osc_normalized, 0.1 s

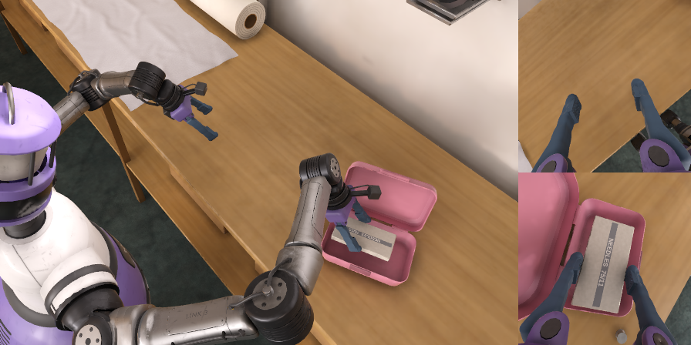R 615 -379 77, 25 -51 -83, -90 -44 0, 68. L 522 88 136, 55 -28 -79, -46 -89 0, 82. Camera 116 -606 970, 39 46 -80, 77 -64 0

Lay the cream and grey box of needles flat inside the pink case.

[0.000, 0.000, 0.000, 0.000, 0.000, 0.000, -0.27, 0.002, -0.001, 0.000, 0.000, 0.000, 0.000, -0.65]
